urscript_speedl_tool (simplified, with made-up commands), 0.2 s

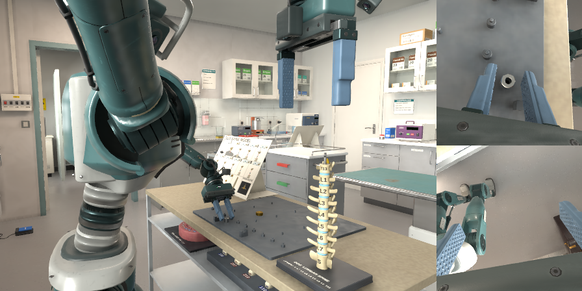R 125 -22 418, 0 100 0, 32 0 -95, 110. L 26 354 1041, 31 71 -64, -90 0 -44, 30. Base. Camera 1233, 0 10 100, 100 1 0

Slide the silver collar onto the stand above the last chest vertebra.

right: speedl(in_tool([0.000, 0.000, 0.000, 0.00, 0.00, 0.00]), a=5)
right: rq_move(0)
left: speedl(in_tool([-0.001, -0.001, 0.001, -0.01, 0.01, 0.01]), a=5)
left: rq_move(189)
set_base([0.000, 0.000, 0.00])
